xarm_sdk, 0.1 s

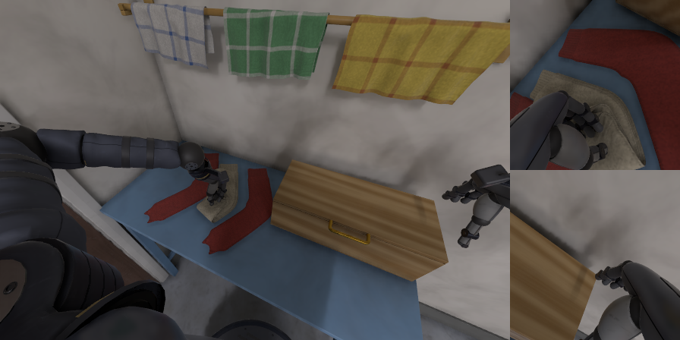R 499 -260 233, 0 0 -100, 100 0 0, 96, tips 15 -12 123, 21 106 124, 4 106 125, -13 107 122, -28 104 102. L 428 329 39, -34 4 -94, -93 13 34, 15, tips 15 -32 125, 21 -62 125, 4 -62 125, -12 -62 122, -28 -64 109. Base. Head 25 45. Camera 124 34 589, 64 30 -71, 42 -91 0
right.set_servo_cartesian([499.4, -259.5, 232.8, -180.0, 0.0, 90.0])
right.set_gripper_position(850)
right.move_thumb(14.9, -12.0, 123.1)
right.move_index(21.1, 105.6, 124.2)
right.move_middle(3.9, 106.3, 125.3)
right.move_ring(-12.5, 106.7, 121.6)
right.move_little(-28.2, 104.4, 102.2)
left.set_servo_cartesian([428.1, 328.8, 39.2, 160.0, -0.1, -97.8])
left.set_gripper_position(130)
left.move_thumb(14.6, -32.1, 124.6)
left.move_index(21.0, -61.7, 125.1)
left.move_middle(4.2, -61.9, 125.0)
left.move_ring(-12.2, -62.4, 121.5)
left.move_little(-28.0, -64.3, 109.1)
base.move(0.0, 0.0, 0.0)
head.move(24.9, 45.1)

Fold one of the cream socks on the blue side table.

right.set_servo_cartesian([499.5, -259.5, 232.7, -180.0, 0.0, 90.0])
left.set_servo_cartesian([440.7, 328.0, 39.0, 160.1, -0.1, -97.8])
left.set_gripper_position(128)
left.move_thumb(14.7, -32.1, 124.2)
left.move_index(21.0, -61.0, 125.2)
left.move_ring(-12.2, -62.5, 121.5)
left.move_little(-27.9, -64.4, 109.0)
